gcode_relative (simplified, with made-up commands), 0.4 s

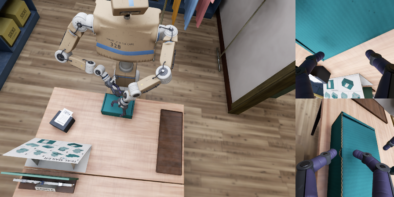R 295 -21 93, 45 66 -60, 84 -10 53, 31, tips 0 -24 145, 0 24 146. L 441 -22 109, 12 -38 -92, 66 72 -21, 84, tips 0 51 146, 0 -50 147. Base. Camera 887 84 1303, -43 9 -90, -6 99 13

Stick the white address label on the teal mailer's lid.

T1 G91 G1 X10.8 Y-79.3 Z27.8 A-1.5 B-3.8 C-2.7 S10.4
T1 M100 (thumb) 0.0 9.0 -2.4
T1 M100 (index) 0.0 -12.0 -3.0
T2 G91 G1 X-1.0 Y29.7 Z14.3 A2.3 B-8.4 C-20.8 S84.3
